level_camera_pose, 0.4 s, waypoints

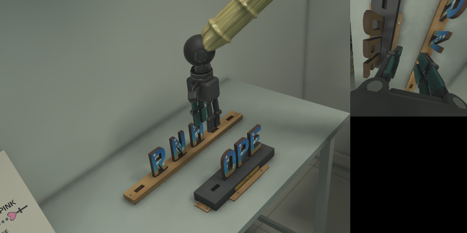R 10 688 1037, 0 100 0, -73 0 68, 40. Camera 1704, -7 54 84, 99 12 0
R503672509500600500427500568040

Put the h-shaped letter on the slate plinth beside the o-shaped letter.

R494678528500600500427500568040
